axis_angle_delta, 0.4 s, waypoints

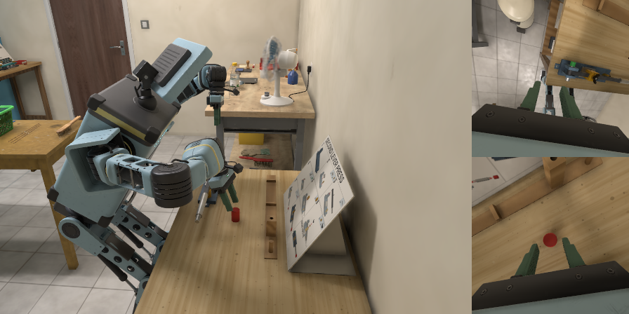R 460 -169 67, 33 -9 -94, -26 -97 0, 47. L 354 268 210, 0 -19 -98, 0 -98 19, 39. Base. Camera 569 -1184 732, -8 90 -43, 100 9 -1

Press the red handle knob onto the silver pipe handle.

right position: 1.1 -0.3 -3.5; rotation: 0.90 -0.28 -0.33 0.1
left position: 0.0 0.0 0.0
